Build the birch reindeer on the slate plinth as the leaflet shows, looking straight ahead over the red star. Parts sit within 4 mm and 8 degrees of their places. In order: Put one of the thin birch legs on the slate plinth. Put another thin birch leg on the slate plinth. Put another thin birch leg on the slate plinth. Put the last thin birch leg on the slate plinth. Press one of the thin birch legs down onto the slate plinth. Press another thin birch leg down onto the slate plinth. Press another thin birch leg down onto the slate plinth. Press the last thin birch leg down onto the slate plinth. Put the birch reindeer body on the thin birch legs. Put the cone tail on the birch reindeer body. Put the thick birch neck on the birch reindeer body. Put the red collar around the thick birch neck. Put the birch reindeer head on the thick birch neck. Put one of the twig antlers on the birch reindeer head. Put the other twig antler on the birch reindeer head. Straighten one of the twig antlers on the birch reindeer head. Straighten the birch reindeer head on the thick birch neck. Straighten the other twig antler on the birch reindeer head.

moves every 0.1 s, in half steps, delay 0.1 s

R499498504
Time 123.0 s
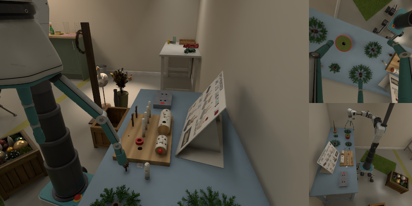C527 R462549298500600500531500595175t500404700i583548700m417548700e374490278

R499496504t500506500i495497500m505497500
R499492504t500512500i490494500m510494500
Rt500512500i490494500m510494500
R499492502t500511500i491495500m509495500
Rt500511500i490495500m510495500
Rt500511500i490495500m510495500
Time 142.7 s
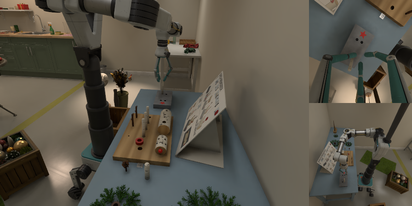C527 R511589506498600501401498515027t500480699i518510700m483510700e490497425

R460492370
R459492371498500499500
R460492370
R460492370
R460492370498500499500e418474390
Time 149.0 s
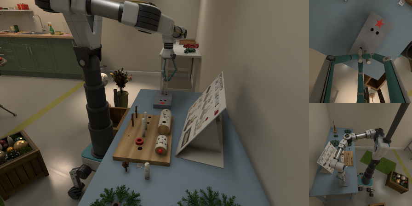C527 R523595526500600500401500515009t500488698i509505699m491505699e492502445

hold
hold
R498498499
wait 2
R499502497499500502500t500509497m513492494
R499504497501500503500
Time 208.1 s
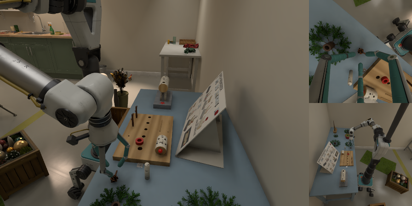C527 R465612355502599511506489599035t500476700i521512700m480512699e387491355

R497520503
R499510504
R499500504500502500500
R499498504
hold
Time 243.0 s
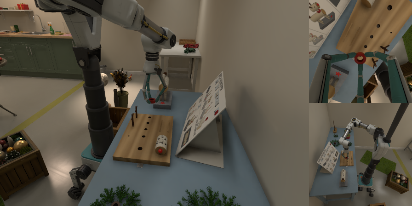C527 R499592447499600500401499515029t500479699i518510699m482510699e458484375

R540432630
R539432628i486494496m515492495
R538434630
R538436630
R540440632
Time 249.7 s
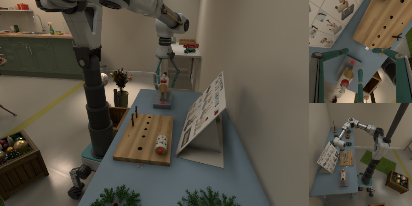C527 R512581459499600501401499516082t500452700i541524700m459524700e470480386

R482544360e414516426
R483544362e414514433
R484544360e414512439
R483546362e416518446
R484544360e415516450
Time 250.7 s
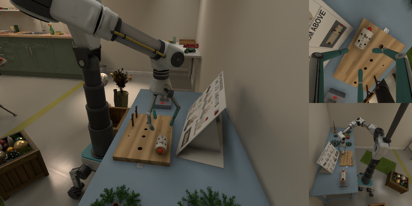C527 R506601401500600501401500515082t500452700i541524700m459524700e437487363

R495526463
hold
R498502499
hold
hold
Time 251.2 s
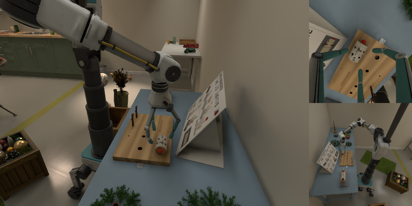C527 R505607392500600500401500515082t500452700i541524700m459524700e434490361

R499520502
R499542502
R499560502
R499560502
R499542502498502499500
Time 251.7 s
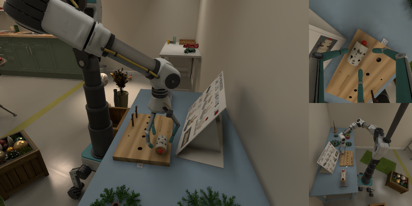C527 R505614392500600500401500515082t500452700i541524700m459524700e435493362

R499522504
R499504504
R497498503500500500500
hold
hold
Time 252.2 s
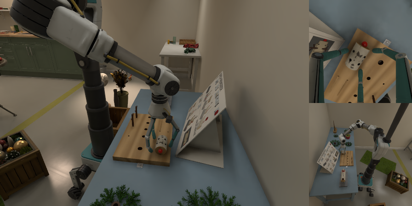C527 R505618392500600500401500515082t500452700i541524700m459524700e437495363

hold
Rt500505500i496497500m504498500
hold
Rt500505500i496497500m504498500
Rt500505500i496498500m504497500
Rt500505500i496498500m505497500
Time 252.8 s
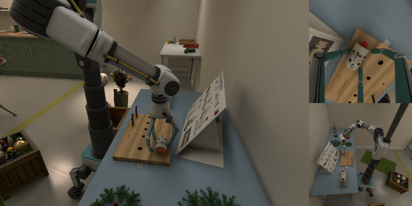C527 R505618392500600500401500515073t500457700i537521700m462522700e437495363

Rt500505500i496498500
Rt500501500i496498500m505497500
Ri496497500m505497500
Ri496497500m505497500
Ri495497500m505497500
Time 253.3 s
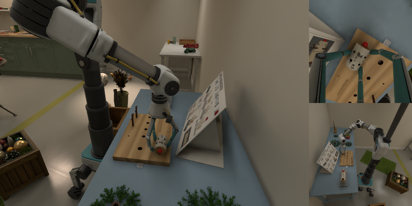C527 R505618392500600500401500515062t500461700i532518700m469518700e437495363

Ri495497500m500500499
Ri495497500
Ri499499499m502499499
Rt500508498i494495498m509494498
Rt500513497i488492496m516490496
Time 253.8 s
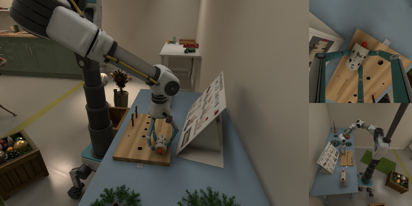C527 R505618392500600500401500515057t500460700i526516700m471517699e437495363

Rt500516497i484489496m517489496
Rt500516497i487488496m511490497
Rt500517497i492487497m506489498
Rt500516497i496488497m502488498
Ri497487497m502487498
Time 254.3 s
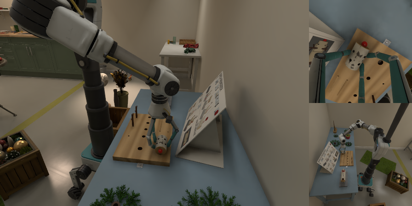C527 R505618392500600500401500515044t500461699i518515698m483515697e437495363

R499490504
R499476504i498486498m502487498
R501460515
R502450534i500486498m501487498
R505442563e512472502
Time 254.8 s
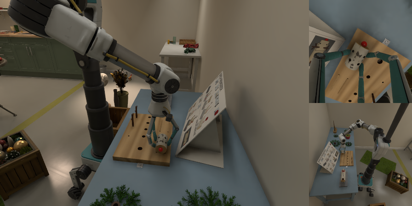C527 R505615392500600500401500515044t500460699i518513698m482513698e436494363

R504438592i500487498m499487498e530472512
R506434611e541472517
R507434624e546476521
R508436626e551478525
R507436628e557478531
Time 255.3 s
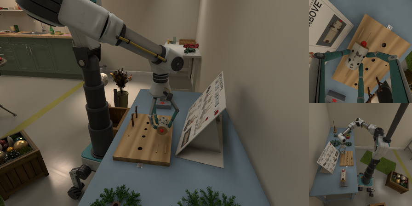C527 R506603409500600500401500515044t500459699i518512698m481512697e442488365

R507436628e562476537
R507438630e564480542
R507438630e567476547
R507438628
R509438629
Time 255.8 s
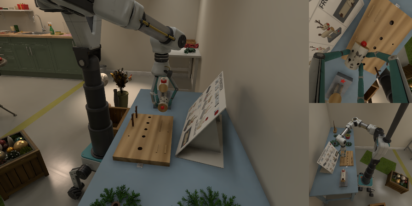C527 R508591436500600500401500515044t500459699i518512698m481512697e456484373

R509438629
R507438630
R507438630
R507440630
R509442629e562474587
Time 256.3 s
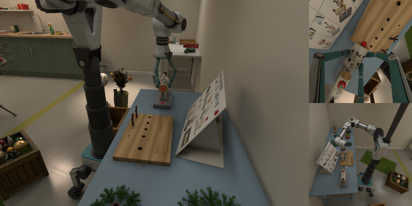C527 R510578462500600500401500515044t500459699i518512698m481512697e471479388

R507444630
R509448631
R505460623
R507474609
R505496583
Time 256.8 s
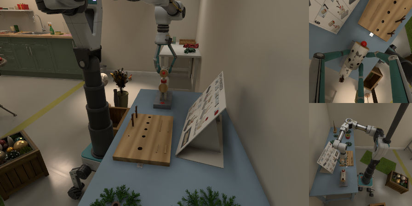C527 R512568488500600500401500515044t500459699i518512698m481512697e484474408

R502514553
R500522527
hold
hold
hold
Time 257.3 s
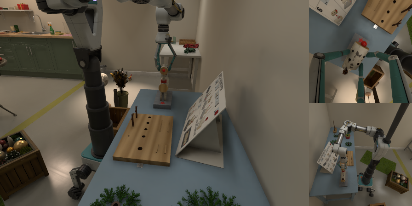C527 R513569499500600500401500515044t500459699i518512698m481512697e488476417

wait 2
R497500503
R496502505
R494506504498500499500
R494508504
R497508503
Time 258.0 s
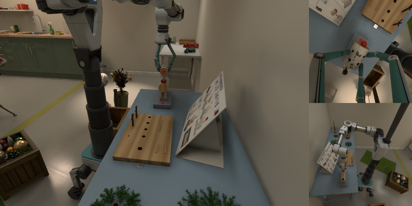C527 R513570500500600500401500515044t500459699i518512698m481512697e488476417

R497508503
R499506502
R499508502
R499510502
R497512503m499489499
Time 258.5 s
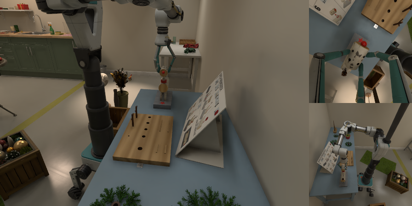C527 R513572500500600499401500515044t500459699i518512698m481512697e489477418

R497512503
R499512504
R499512502
R499514502
R499512502
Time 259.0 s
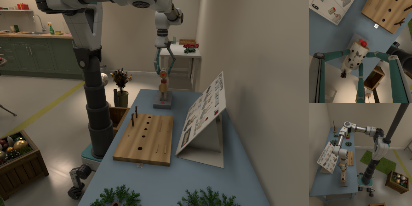C527 R512575500500600499401500515044t500459699i518512698m481513698e489479418

R497508503
hold
R497500503
hold
hold
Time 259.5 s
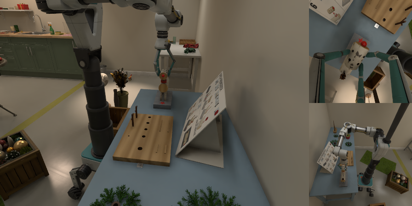C527 R512577500500600499401500515044t500459699i518512698m481513698e489480418

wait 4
R499500502t500509498i500494499m500494499
Rt500499500i500500501m500500501
Ri501500500m499500500
Rt500499500i502501500m498501500
Rt500499500i503501500m497501500
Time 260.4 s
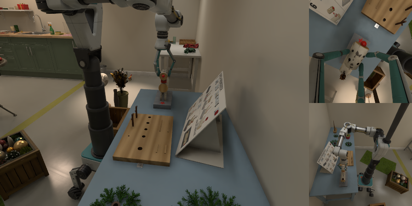C527 R512577500500600499401500515047t500457699i519513698m481513698e489480418

Rt500498500i503501500m497501500
Rt500492500i513506501m487506501
Rt500490500i518509501m482509501
Rt500494500i516508501
Rt500500501m491504500
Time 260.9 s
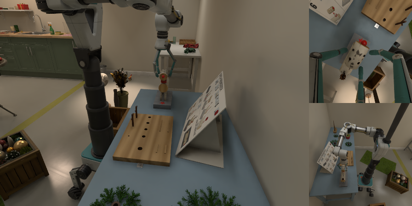C527 R512577500500600499401500515076t500447699i534521699m466521699e489480418

Rt500503500m497501500
R497496503t500504500
R497488503t500504499i501500500
R497470503t500504500
R499452502
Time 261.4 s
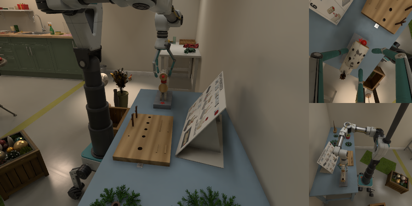C527 R512577500500600499401500515080t500452699i539523699m461523699e489480418

R497438501
R494434494
R484438484
R470456467
R458480449
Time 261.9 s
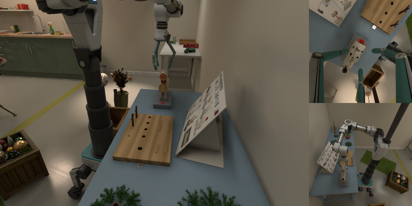C527 R511565498500600499401500515079t500454699i540523699m461523699e488474416

R445512430
R436538417
R432558411
R429570412e451530417
R431578415e448530418
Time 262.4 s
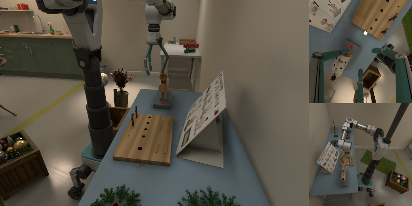C527 R500570482500600499401501515079t500454699i540523699m461523699e480474401

R432580417
R434582418
R434584418
R436584419500498500500
R438582424
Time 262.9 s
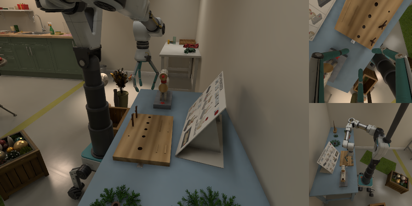C527 R486587464500600500401500515079t500454699i540523699m461523699e469481386

R445576436
R460564454500500500500e457528463
R476546471
hold
hold
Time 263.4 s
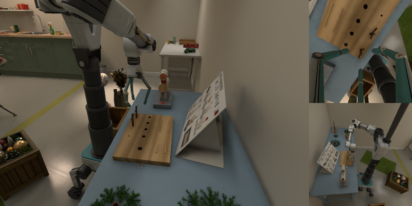C527 R477601453500600500401500515079t500454699i540523699m461523699e459489376

hold
hold
R499520504500502500500t500506500i495497500m504497500
R499544504t500511500i490494500m509494500
R499566504t500512500i490494500m510494500
R499574502t500512500i490494500m510494500
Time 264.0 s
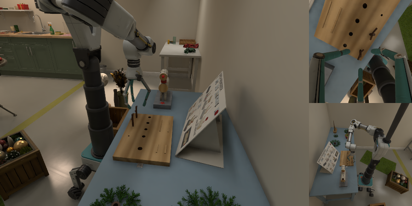C527 R477604453500600500401500515069t500460699i535520699m464521699e459491376

R499574502t500501500i499499500m501500500e503544509
R497566503t500505499i493496499m506497499e505534510
R497544501t500502500i498499500m501499500e501522504
R499522504t500504500i496498500m503498500
Rt500503501i498499501m503498501
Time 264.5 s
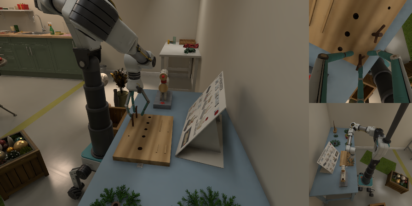C527 R477619453500600500401500515046t500471699i525514699m474515699e461499379

Rt500502500i497498500m503499500
Rt500508498i490494498m509495498
Rt500501500i499499500m501500500
Rt500504501i497498501m503498501
Rt500507501i495498501m505497501
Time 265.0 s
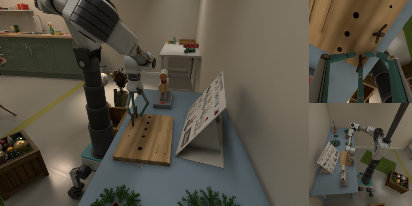C527 R477620453500600500401500515031t500477698i518510698m480511698e461500379

Rt500512500i490494500m509494500
Rt500512500i490494500m510494500
Rt500505500i496497500m508495500
Rt500504500i497498500m504498500
Rt500503499i497498499m502499499
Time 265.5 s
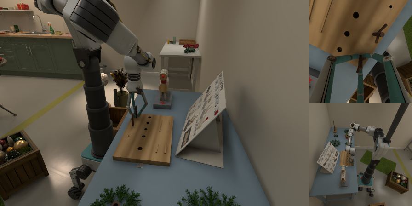C527 R477620453500600500401500515009t500490700i509505700m490506699e461500379

Rt500507498i492496497m506497497
hold
hold
R499490502
R499474502
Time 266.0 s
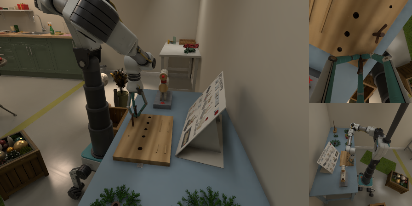C527 R477620453500600500401500515005t500492699i508505699m491505699e461500379

R501456504
R503446511501500498500
R510434526502500494500
R519424546501500490500e520462510
R530410564500500485500e536456526
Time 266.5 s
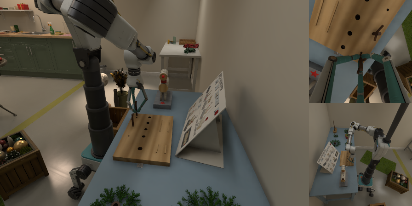C527 R478612454501600501401501516005t500492699i508505699m491505699e460496378

R538404577499500483500e549452539
R542400585500500481500e551456550
R542400587500500481500e553452557
R541400589500500479500
R543402589500500479500
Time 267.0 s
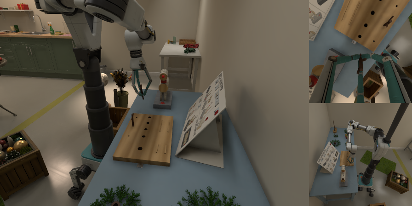C527 R486593469513599501402513515005t500492699i508505699m491505699e470487387

R543404589500500479500
R543404589500500479500
R545404590498500479500e544442573
R545406590500498479500
R544416585500498479500
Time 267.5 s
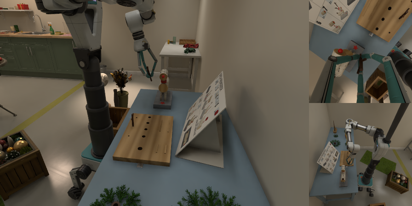C527 R496573486528596501405527516005t500492699i508505699m491505699e481477402

R541430576500500481500
R536454560500500485500
R527480540501500490500
R518498523
Ri492496497
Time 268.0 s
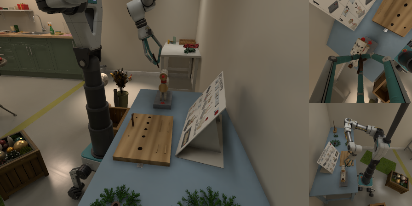C527 R506559501539592501409538515005t500492699i508505699m491505699e487469415

R503502503501500498500
hold
hold
hold
R503504503499500502500
R508508501498498506500
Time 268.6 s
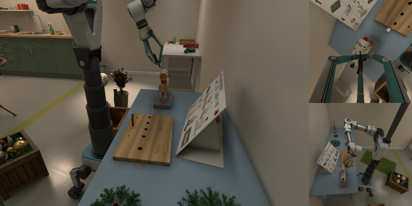C527 R507560502540592502409539515005t500492699i508505699m491505699e487470416

R513514500499498508500
R513514500499498508500
R510512501
R505510504
R503508505
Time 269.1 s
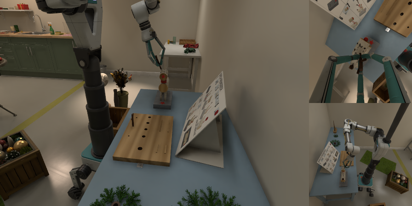C527 R509563501536593502407535514005t500492699i508505699m491505699e487472415

R501506504
R501504504
R501504504
R501504504
hold
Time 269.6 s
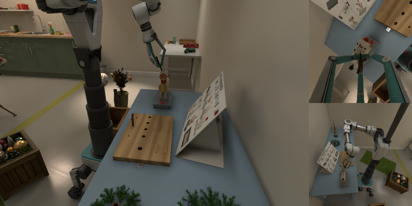C527 R510564502536593502407535514005t500492699i508505699m491505699e487473415

R501504503
R499504502
hold
hold
hold
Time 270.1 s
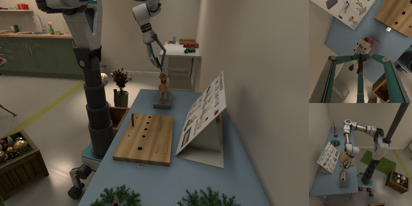C527 R510565502536593502407535514005t500492699i508505699m491505699e487474415

hold
R499500502
R499500502502500501500
hold
R499500502504502499500
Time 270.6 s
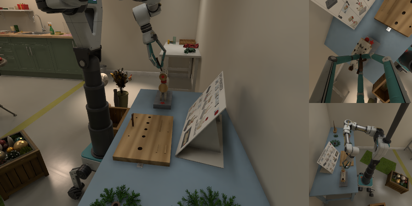C527 R510566502536593502407535514005t500492699i508505699m491505699e487474415

R497502501
hold
R499506502
R503508503e499498497
R503512503
